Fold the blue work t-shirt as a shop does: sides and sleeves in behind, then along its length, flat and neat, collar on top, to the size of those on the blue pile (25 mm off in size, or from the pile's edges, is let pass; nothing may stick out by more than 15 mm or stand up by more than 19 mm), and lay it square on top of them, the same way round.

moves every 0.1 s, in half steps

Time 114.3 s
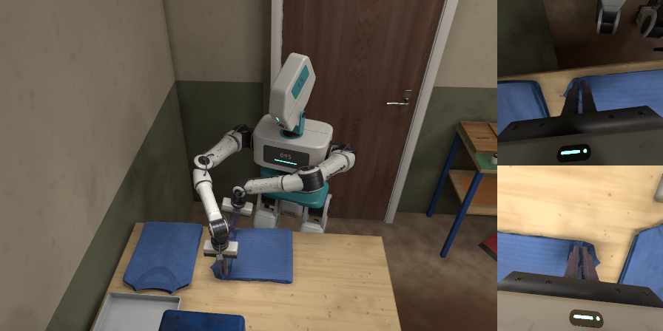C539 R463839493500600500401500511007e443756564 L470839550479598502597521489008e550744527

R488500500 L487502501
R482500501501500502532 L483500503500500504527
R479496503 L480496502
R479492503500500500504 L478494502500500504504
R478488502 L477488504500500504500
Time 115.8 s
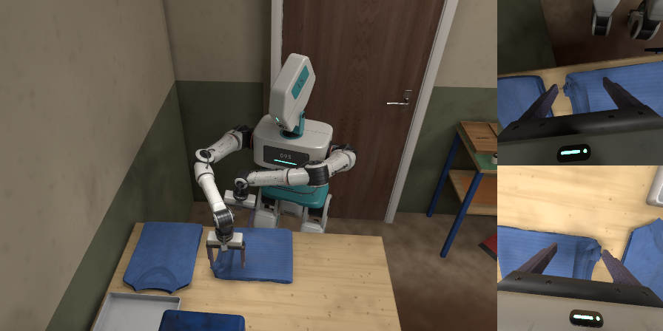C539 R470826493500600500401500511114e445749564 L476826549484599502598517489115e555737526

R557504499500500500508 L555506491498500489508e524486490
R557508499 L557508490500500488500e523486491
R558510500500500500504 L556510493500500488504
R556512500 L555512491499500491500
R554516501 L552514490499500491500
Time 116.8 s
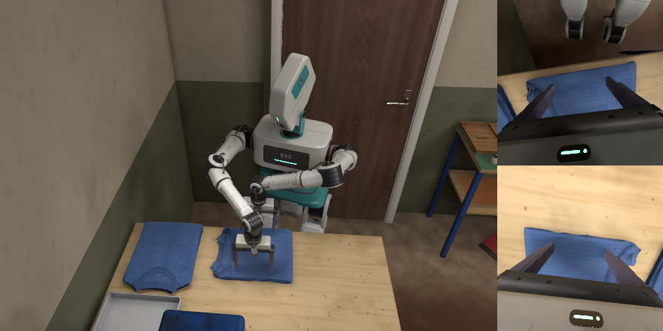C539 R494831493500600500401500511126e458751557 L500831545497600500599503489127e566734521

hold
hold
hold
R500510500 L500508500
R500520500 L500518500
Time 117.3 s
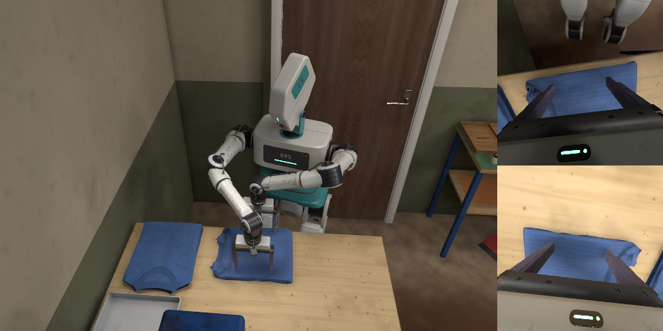C539 R494833493500600500401500511126e457751557 L499833545498600500599502489127e566734521

R499526498 L500526500
R499528498 L500528500e489508502
R500528500 L500528500
R500526500 L500526500
R500522500 L500522500
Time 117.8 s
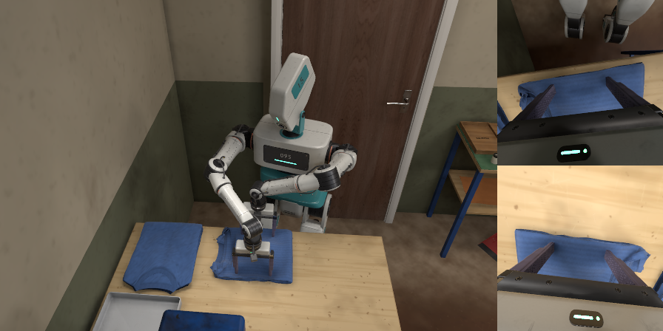C539 R494840493500600500401500511126e458755557 L499840545498600500599502489127e563737521

R500518500 L500516500
R500512500 L500510500
R500510500 L499508498
hold
hold
hold
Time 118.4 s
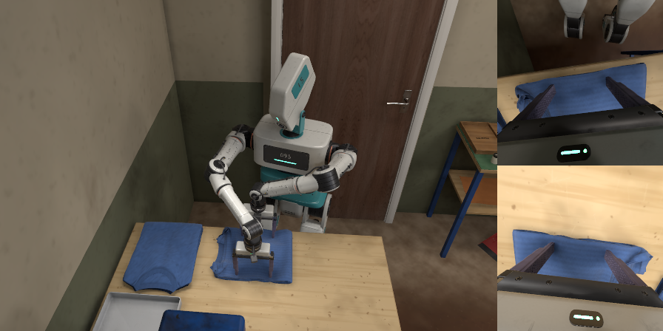C539 R494842493500600500401500511126e458756557 L499842545498600500599502489127e562739521

hold
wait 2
R494508497502504499500 L503504494500506500500
R489508493502510499500 L507504489500512500500
R485506490500516500500 L511506484501514502500
R482506490500518500500 L515506482499516503500
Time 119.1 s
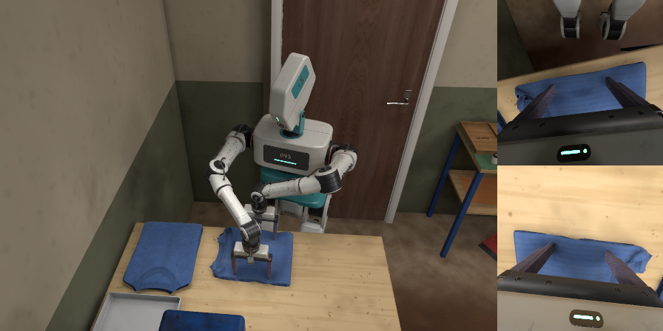C539 R492842491500600500402500519126e458757556 L501842543498600501598502481126e564739520

R480506489500518500500 L517504481498520501500
R477506488500520500500 L517506478500520500500
R477508488500522500500 L518506475500522500500
R475506489500524500500 L520506474500524500500
R473506490501524502500 L519506473500524500500
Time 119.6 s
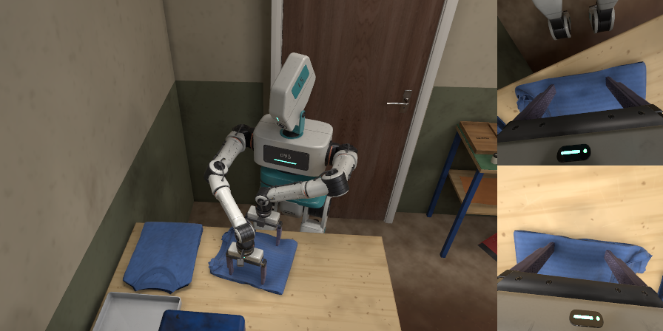C539 R486842489500600500407500538126e458758556 L505842537498600501593502462126e570740517

R472508491501524502500 L518504471500524500500
R473508493500526500500 L517506469500526500500e521504492
R469506495500528500500 L515506470500526500500
R468506498500528500500 L514504469500528500500
R469506499500526500500 L512506470500526500500
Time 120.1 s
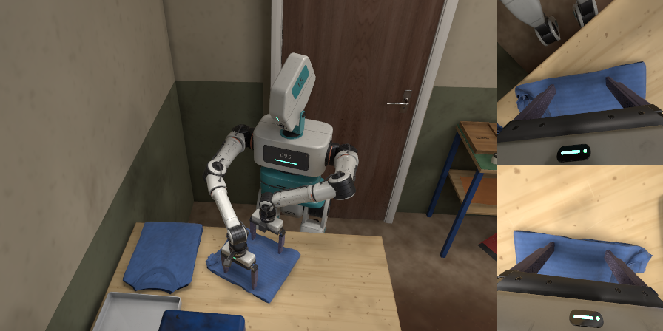C539 R479842487500600500419500559126e456758557 L509841530499600501581502441126e576742515

R479506501500516500500 L509506481500516500500
hold
hold
hold
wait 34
R485508502500514500500 L505506485501514502500
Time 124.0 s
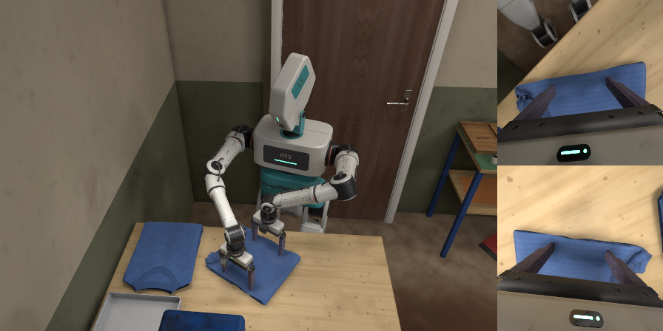C539 R478842487500600499422500563126e455758557 L510841528499600501578502437126e578742514

R474508506500526500500 L508506474501526502500
R467506510502528499500 L509506472500528500500
R467506515502528499500 L508506474500528500500
R467508519501530502500 L506506475500530500500
R469506523501530502500 L503504477500530500500e505508497
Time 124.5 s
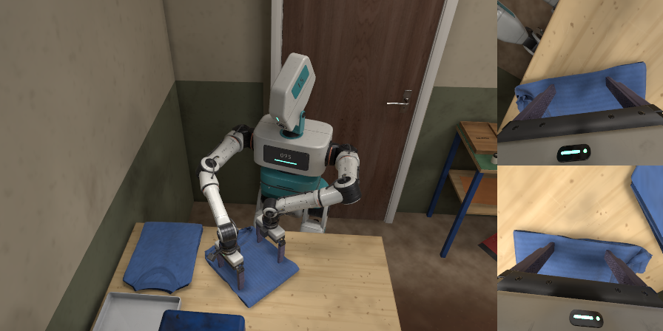C539 R470842491500600499442500581126e449757560 L512841521499600501558502419126e581745512

R470506524502530499500 L501504478502530499500e505506497
R469508525502530499500 L500506477503530501500e505508497
R470508527500528500500 L497506479501528502500e501510497
R471506529500528500500 L492506479500528500500
R470508532502528499500 L490506483500528500500
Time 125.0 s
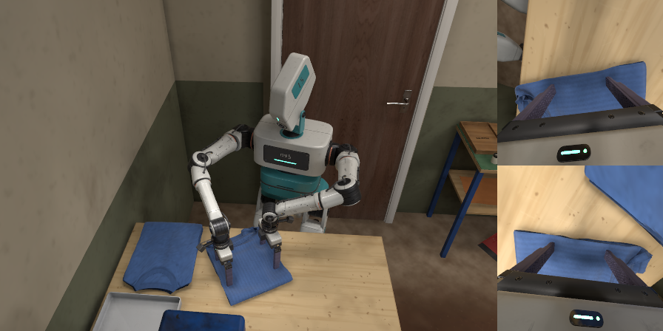C539 R463842497500600499465501594126e440753566 L511841516500600502535502406126e581747512

R469508534503528501500 L487506487500528500500
R469506539503526501500 L487506489501526502500
R472506540502524499500e469482530 L483504491501526502500
R474508539500524500500 L483504494500524500500
R475508540502524499500 L483506498502524499500
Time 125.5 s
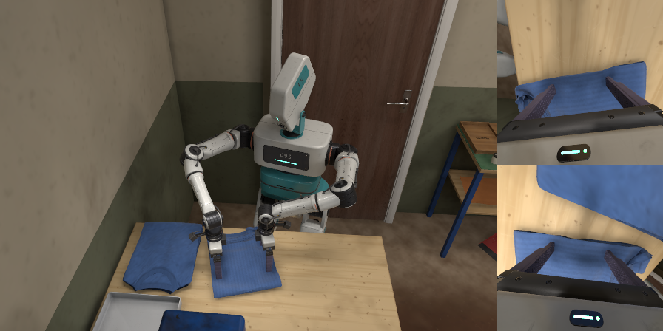C539 R456842507500600499488501599126e432749573 L507841514500600501513501401126e578749512

R477506544502522499500 L482506501503522501500
R478508545503520501500 L481506504501520502500
R480508544503520501500 L482504508501520502500
R483506542500518500500 L484504512503520501500
R485506541500516500500 L486506511502516499500
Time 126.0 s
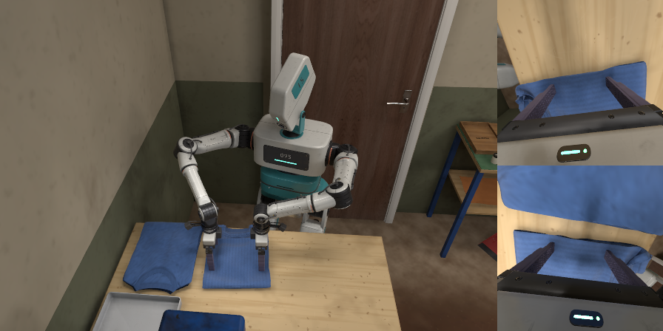C539 R451842518500600499506501600126e425746582 L503841515500600502494502400126e574751513

R487508540503514501500 L488506514502514499500
R489508541e478504529 L490506527
R493506544e472514535 L494506536e491492505
R496506544 L498504543
R499508542 L502506543
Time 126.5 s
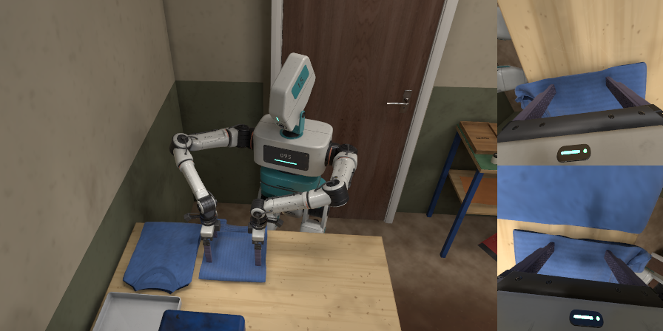C539 R449842528500600499510501599126e419747590 L501841523500600501490501401127e571750514

R502506536 L502504536
R503506528 L503504528
R502508522 L503506521
R501506513 L503506512
R501506509 L502504508
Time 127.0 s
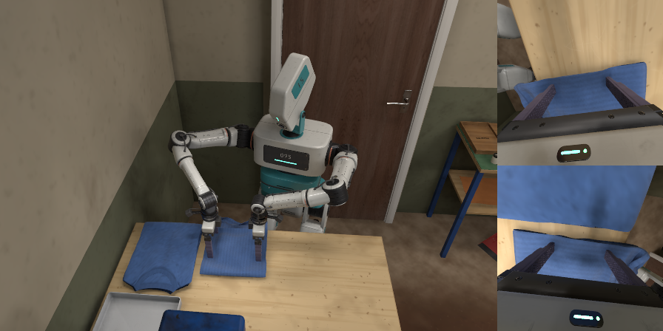C539 R450842533500600500510500599126e417746594 L501841528500600501490501401127e571749514

hold
hold
L502506503
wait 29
R498488504 L504488502
R495468503 L505470501500502500500
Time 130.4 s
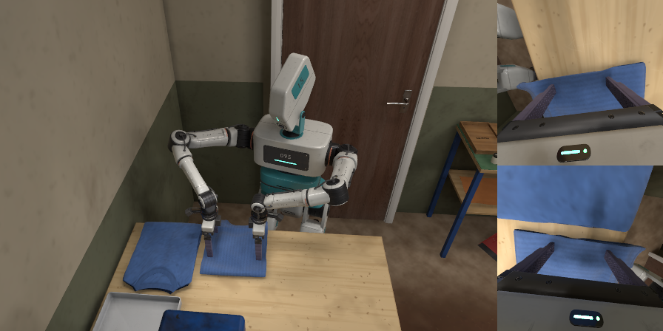C539 R449840534500600500510500599126e417746595 L502840528500600502490502401127e571748514

R491450501 L509456499
R486438499 L512446497500500500500e520466502
R474432499 L522444494e527462503
R464434498 L530444492498500501500
R454438497 L541448490
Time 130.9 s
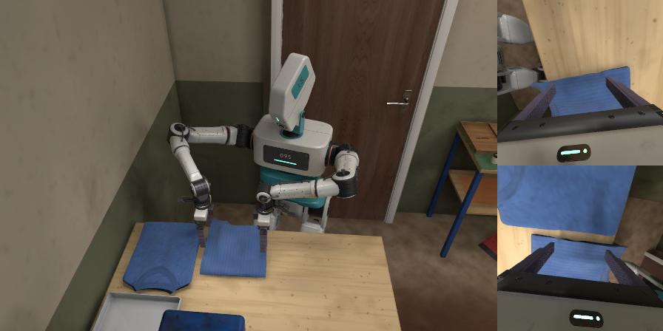C539 R443823533500600500510500599126e415741601 L508825527499600500489500401127e578740515

R444442496 L548452488
R437452495 L553460487
R435460496 L555468486
R440468496 L551478488
R451478496 L542484489e540488504
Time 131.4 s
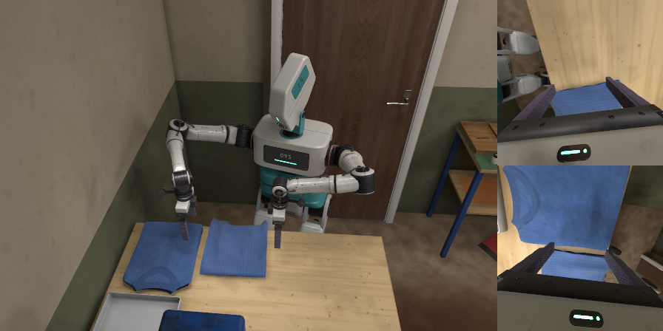C539 R426811532500600500510500599126e414739606 L522816523499600500489500401127e594735514

R471490498e502494503 L524492493e521490504
L508498498e504496502
Le496500500
hold
hold
hold
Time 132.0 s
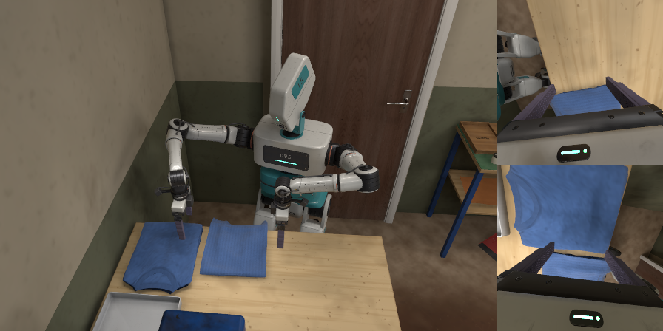C539 R424810532500600500510500599126e414738606 L524815523500600500489500401127e597734515

B497500500
B487500500
B473500500
R502496503 B460500500
B450500500
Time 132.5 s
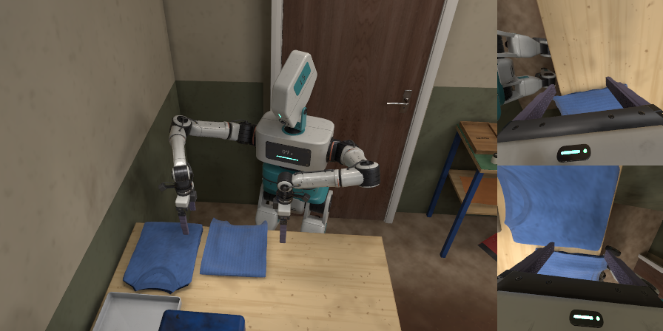C539 R428810542500600500510500599126e418738616 L527815532500600501489501401127e601734524

B443500500
B440500500
B441500500
B445500500
B453500500
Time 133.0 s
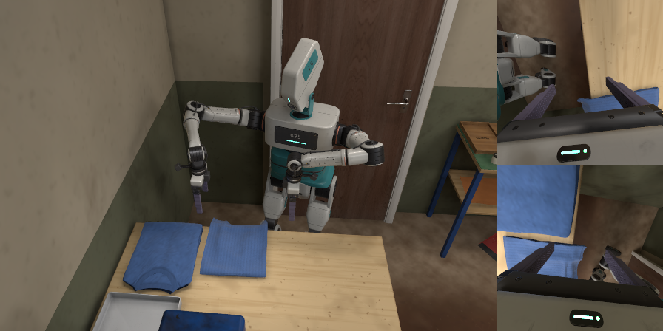C539 R439810572500600500510500599126e429738646 L539815562500600500489500401127e612734554

B463500500
B476500500
B490500500
hold
hold
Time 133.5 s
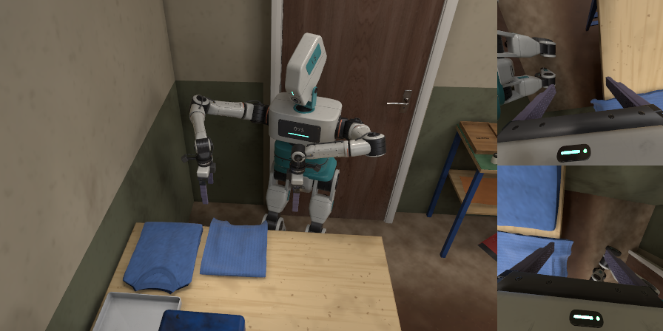C539 R443810582500600500510500599126e433738657 L543815573500600500489500401127e617734565

hold
hold
hold
hold
hold
R505502497499498498500
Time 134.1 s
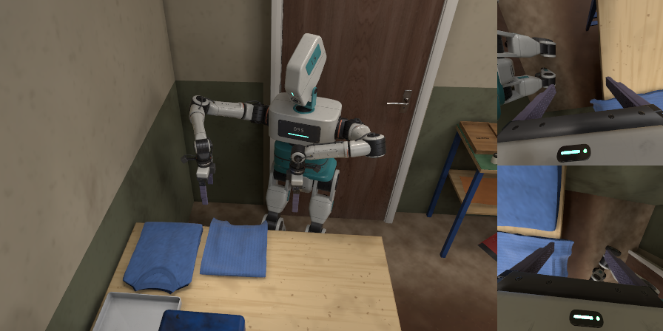C539 R443810582500600500510500599126e433738656 L543815573500600500489500401127e616734565

R516508491496494493500
R526514485492490491500
R536518479487486487500e497506502
R548520474485482483500e497508502
R558520468481480479500e495514503
